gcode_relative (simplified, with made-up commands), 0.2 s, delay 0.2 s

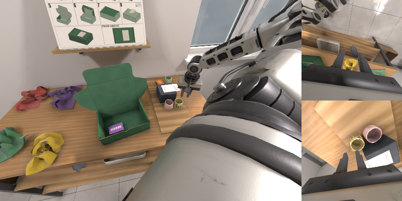R 245 -547 114, 9 -15 -99, 87 49 0, 24. L 368 273 170, 10 -19 -98, 63 77 -9, 40. Base. Head -49 45. Camera 93 -61 532, 46 -53 -71, -75 -66 0

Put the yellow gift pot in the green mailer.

T1 G91 G1 X-0.5 Y-2.4 Z-31.5
